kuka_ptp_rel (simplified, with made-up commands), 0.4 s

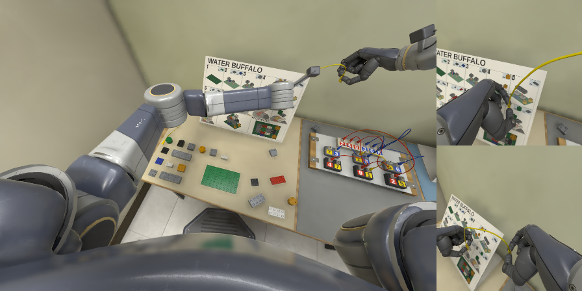R joints 65 86 -71 64 110 -67 -7, 591 -364 332, 1 45 -89, 98 16 9, 1, tips 17 34 107, 19 55 108, 7 45 63, -10 43 56, -22 42 51. L joints -13 77 -84 63 30 -65 122, 589 -220 226, 23 -58 -78, -93 -38 1, 0, tips 17 -35 106, 20 -55 108, 7 -45 63, -10 -43 56, -22 -42 50. Torso joints 589. Base. Camera 100 4 671, 49 5 -87, 9 -100 0

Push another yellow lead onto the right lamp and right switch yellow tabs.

R: PTP_REL {A1 -0.02, A2 -0.17, A3 0.09, A4 -0.58, A5 0.18, A6 -0.21, A7 -0.57}
R: GRIP(0.0)
L: PTP_REL {A1 -0.56, A2 0.06, A3 0.01, A4 -0.70, A5 0.07, A6 0.08, A7 -0.10}
L: GRIP(0.0)
SET_base({forward 1.1, left -6.0, turn_left -0.57})
